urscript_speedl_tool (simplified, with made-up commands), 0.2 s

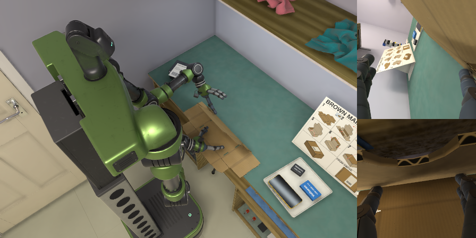R 51 1342 785, 72 46 52, -56 -6 83, 121, tips 0 -66 149, 12 70 148, -12 74 147. L 91 1237 939, 63 21 -75, -27 96 4, 126, tips 0 79 144, 12 -74 146, -12 -74 146. Base. Camera 2121, -9 82 57, 99 11 0

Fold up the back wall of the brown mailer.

right: speedl(in_tool([0.020, 0.001, -0.002, 0.00, 0.00, 0.00]), a=5)
right: rq_move(12)
right: set_thumb([0.000, -0.019, -0.007])
right: set_index([0.000, 0.007, -0.003])
right: set_middle([0.000, 0.000, 0.000])
left: speedl(in_tool([-0.052, 0.013, -0.085, 0.63, 0.12, -0.10]), a=5)
left: rq_move(0)
left: set_thumb([0.000, -0.007, 0.001])
left: set_index([0.000, 0.000, 0.000])
left: set_middle([0.000, 0.000, 0.000])
set_base([0.000, 0.000, 0.00])
